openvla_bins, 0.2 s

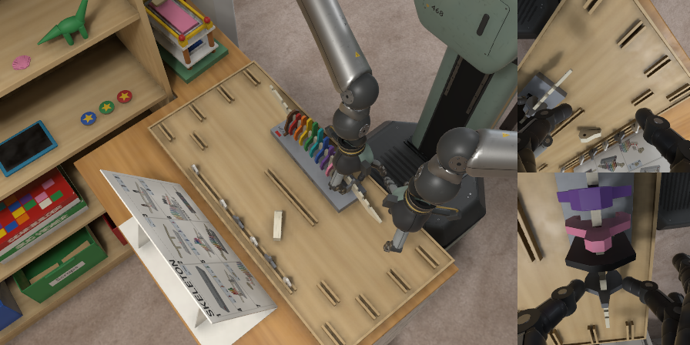R 226 24 1281, 15 55 82, 82 -54 21, 38, tips 0 -29 145, 23 77 145, 0 27 147, -23 78 145. L 280 116 1121, -12 43 89, -21 87 -45, 67, tips 0 43 145, 23 -103 129, 0 -41 146, -23 -103 129. Base. Camera 1258, -5 -47 -88

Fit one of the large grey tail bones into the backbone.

128 128 128 128 128 128 78 128 128 128 128 128 128 128 129 127 128 128 128 127 129 129 128 128 128 114 128 130 128 128 128 128 128 128 128 128 129 129 128 128 128
